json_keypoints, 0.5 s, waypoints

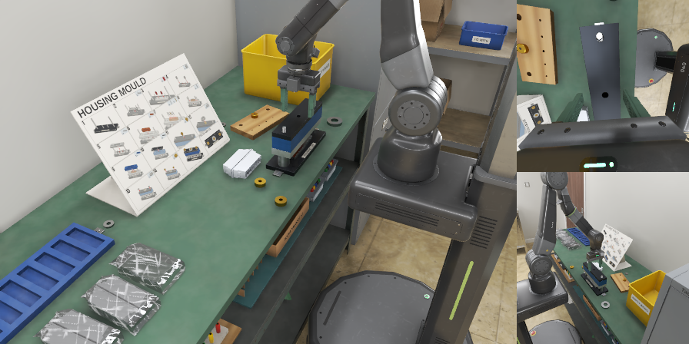R 392 -56 142, 0 0 -100, -100 1 0, 72. Base. Camera -60 1014 761, 39 -71 -59, -88 -47 -2
{"arm": {"points": [392.5, -56.0, 261.7, 438.2, -56.8, 141.6, 346.3, -55.9, 141.8]}, "base": [0.0, 0.0, 0.000]}

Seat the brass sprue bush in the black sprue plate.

{"arm": {"points": [474.5, -92.4, 267.8, 503.1, -93.0, 147.8, 445.2, -92.5, 147.9]}}
